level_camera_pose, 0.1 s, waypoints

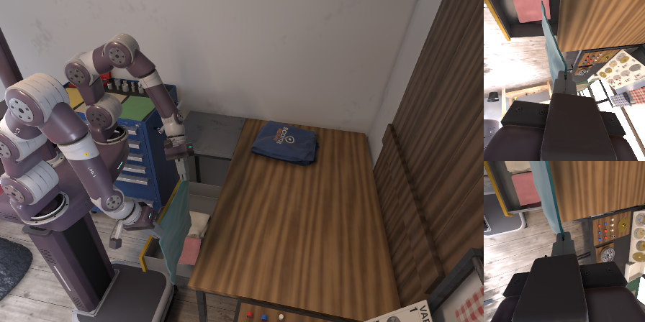R -234 776 586, 40 90 19, 91 -37 -18, 3. L -187 778 841, 21 80 -56, 91 -37 -18, 3. Base. Camera 1865, 2 64 77, 100 -3 0
R441694397540590519591463482003 L453694460521580444591463482003 B500500500

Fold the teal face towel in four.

R441701397540589520591463482000 L454699460522580444591463483002 B500499500
